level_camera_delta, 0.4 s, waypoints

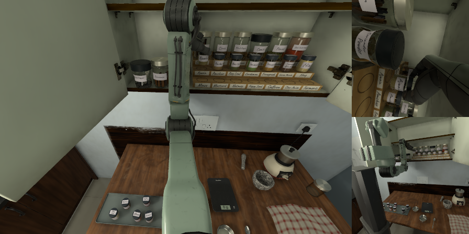R 120 118 620, 76 48 44, -46 -9 88, 25, tips 19 26 148, 20 86 150, 8 54 76, -13 52 68. Base. Head 24 38. Camera 1004, 0 62 79, 100 0 0

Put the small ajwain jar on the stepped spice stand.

R502524527499492502485t502524494i503476494m500500500r500499500 B500500500
